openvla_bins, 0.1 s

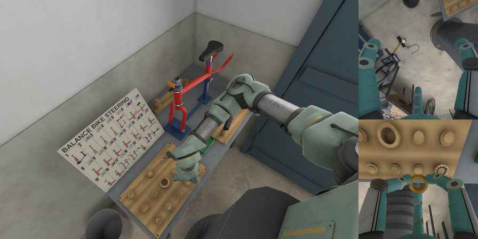R 34 248 797, 3 56 82, 92 -33 19, 30, tips 0 -23 146, 20 12 146, -21 12 145. L -296 307 169, 3 57 82, 57 -69 45, 142, tips 0 82 147, 71 -41 147, -71 -41 147. Base. Camera 897, -3 -56 -82

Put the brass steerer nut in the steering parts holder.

128 130 131 128 128 128 28 128 128 128 128 128 128 128 128 128 128 128 128 128 128 128 255 128 128 128 128 128 128 128 128 128 128 128 128
